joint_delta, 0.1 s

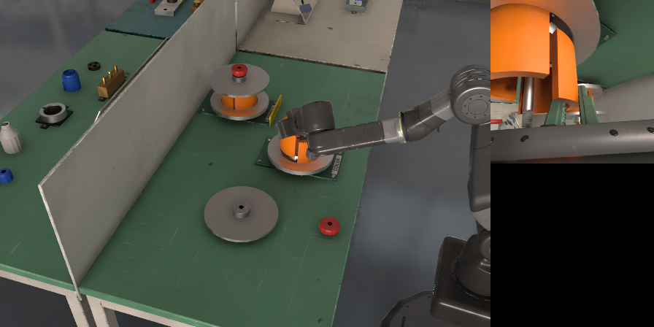R joints -8 30 83 -50 47 82, 680 -79 118, 52 -49 -70, 69 72 0, 15. Torso joints 260. Base. Camera 339 1075 1033, 28 -70 -66, -93 -37 0

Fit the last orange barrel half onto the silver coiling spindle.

R500503517480485520485 B500500500
